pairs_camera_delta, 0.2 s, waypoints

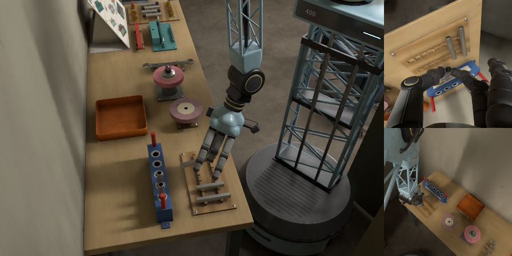R 62 85 1197, -33 83 44, -19 40 -90, 10, tips 0 -18 175, 30 99 175, 0 15 177, -30 96 175. Camera 1884, -1 -71 -71

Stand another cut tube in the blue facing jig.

position x=-23 y=-10 z=-16 rotation rx=-4.2 ry=+9.9 rz=-2.7 grip=-10 thumb thumb_x=+0 thumb_y=+25 thumb_z=-13 index index_x=+0 index_y=+0 index_z=+0 middle middle_x=+0 middle_y=-39 middle_z=-23 ring ring_x=+0 ring_y=-1 ring_z=+1
